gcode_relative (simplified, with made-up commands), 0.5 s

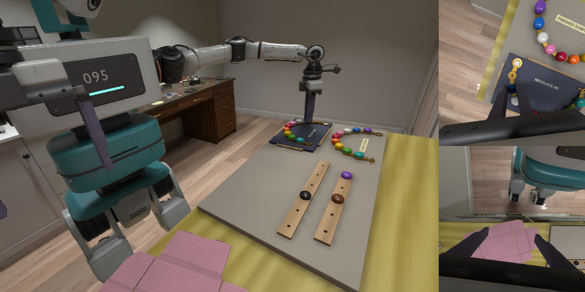R 305 -140 1054, 0 0 -100, 0 100 0, 128. L 302 713 871, 0 0 -100, 62 -78 0, 23. Base. Camera 666 -126 1221, -67 58 -47, 69 71 -10

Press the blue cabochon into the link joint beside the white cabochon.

T2 G91 G1 X0.2 Y0.1 Z-14.1 A0.0 B0.0 C0.0 S0.0
